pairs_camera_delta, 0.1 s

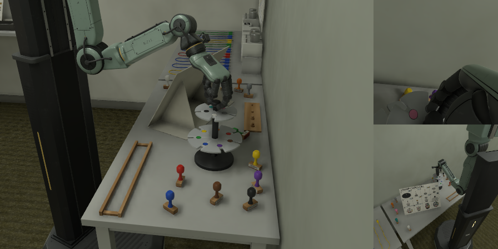R 95 -76 1196, 1 88 48, 72 32 -61, 24, tips 19 35 148, 31 77 150, 8 79 150, -13 51 67. Base. Camera 728, 0 -88 -47

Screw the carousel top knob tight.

position x=+0 y=+0 z=+1 rotation rx=+0.1 ry=+15.2 rz=+8.7 grip=-14 thumb thumb_x=+2 thumb_y=+10 thumb_z=-2 index index_x=-1 index_y=-6 index_z=-1 middle middle_x=+0 middle_y=-5 middle_z=-1 ring ring_x=+0 ring_y=-1 ring_z=+0 | base forward=+0 left=+0 turn_left=+0.0
